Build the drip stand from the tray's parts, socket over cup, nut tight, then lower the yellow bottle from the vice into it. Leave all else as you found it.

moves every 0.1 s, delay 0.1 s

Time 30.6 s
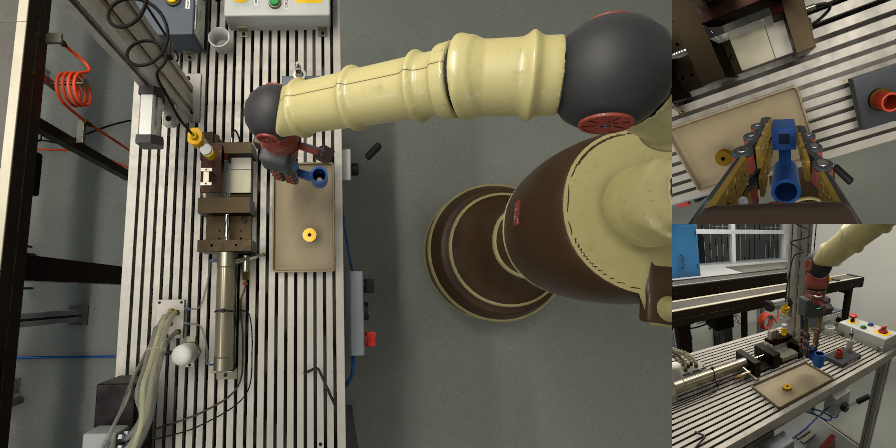C581 R475720317499600500529500596028e568599304

R501479531500520500500
R501479532500519500500
R501480532500519500500
R501480532500520500500
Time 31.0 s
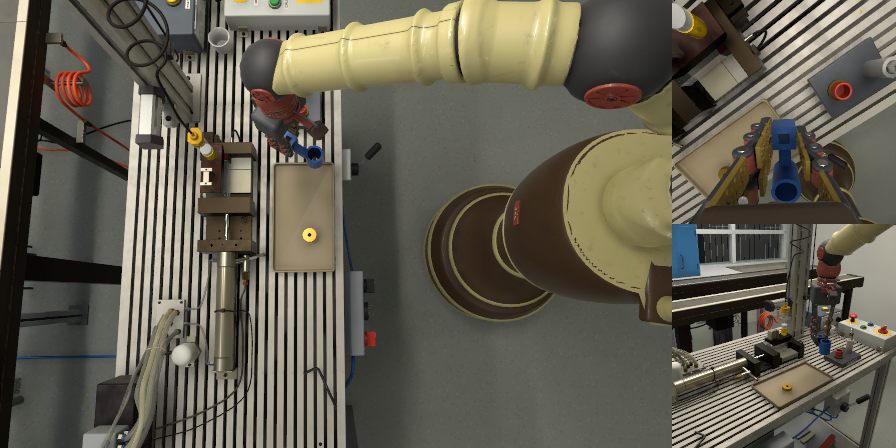C581 R475712330499600501555500584028e570597310

R501480532500520499500
R501481531500520500500
R500483531500520500500
R500485531500519500500
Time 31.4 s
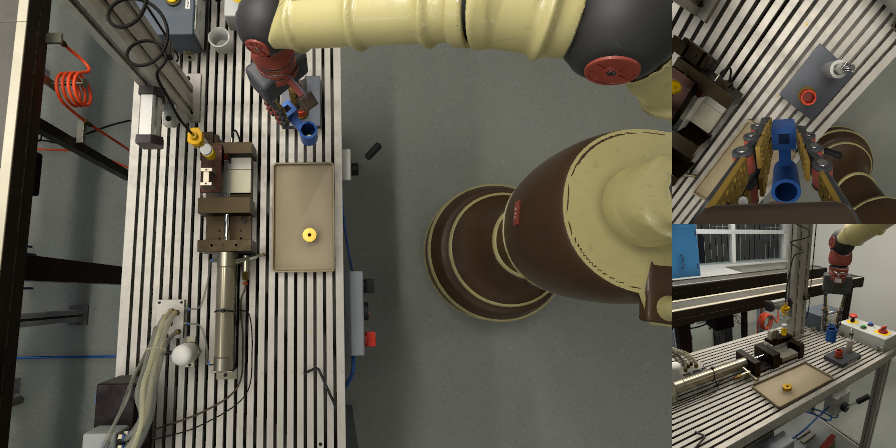C581 R475705343499600501576500565028e571596316

R501489531500519500500
R501492531500520500500
R501493531500520500500
R501494531500520500500
